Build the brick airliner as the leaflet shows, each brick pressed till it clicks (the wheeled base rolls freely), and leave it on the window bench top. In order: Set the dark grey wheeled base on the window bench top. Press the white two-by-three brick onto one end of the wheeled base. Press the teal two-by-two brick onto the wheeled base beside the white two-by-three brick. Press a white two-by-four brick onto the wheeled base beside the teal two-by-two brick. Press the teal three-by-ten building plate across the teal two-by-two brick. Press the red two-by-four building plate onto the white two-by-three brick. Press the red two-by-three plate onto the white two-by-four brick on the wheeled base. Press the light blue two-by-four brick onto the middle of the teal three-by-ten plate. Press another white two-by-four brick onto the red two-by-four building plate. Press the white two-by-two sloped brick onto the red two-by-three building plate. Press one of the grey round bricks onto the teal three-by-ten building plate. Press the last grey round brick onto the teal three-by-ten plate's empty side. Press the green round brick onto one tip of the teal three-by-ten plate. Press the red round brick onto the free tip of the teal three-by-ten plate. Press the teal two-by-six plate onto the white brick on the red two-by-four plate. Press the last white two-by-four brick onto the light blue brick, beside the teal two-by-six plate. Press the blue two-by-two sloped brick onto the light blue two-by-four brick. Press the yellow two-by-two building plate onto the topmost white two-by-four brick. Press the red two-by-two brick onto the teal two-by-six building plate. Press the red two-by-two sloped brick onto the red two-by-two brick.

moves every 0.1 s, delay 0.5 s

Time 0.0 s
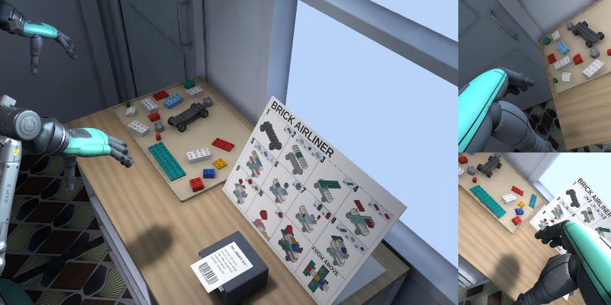C544 R432653399500600501572499570096t515488623i521606624m504606625r487607622l472604602e396664323 L378656506501600500428501430096t515512623i521394624m504394625r487393622l472396602e287647510

hold
R499496499 L499495499e502502500
R498487498500500499500e500491500 L498486498501500499500e509505499
R497477497e501484501 L498477498e513505495
R498472498e503481504 L498472498e514500492
R499476499e502482504 L499475499e510493491
R500484500e501486502 L500484500e506493493
R501487501e501488502 L501488501e505494493
R501484502e501486503 L502485501e506494492
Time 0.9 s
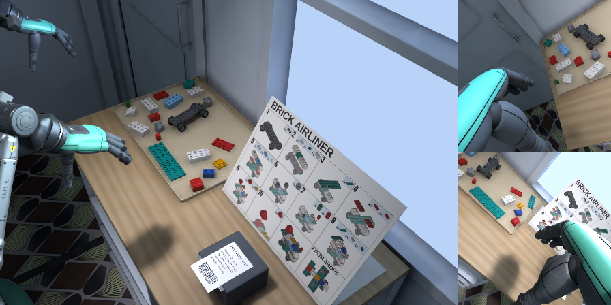C544 R431649398501600501571499570096t515488623i521606624m504606625r487607622l472604602e396662323 L378652505501600501429502430096t515512623i521394624m504394625r487393622l472396602e288648510

R501485501e501487504 L501486501e508497491
R501492501e500490501 L501494501e508503491
R502499502e500497501 L501500502499500500500e507506494
R501502501 L501502501
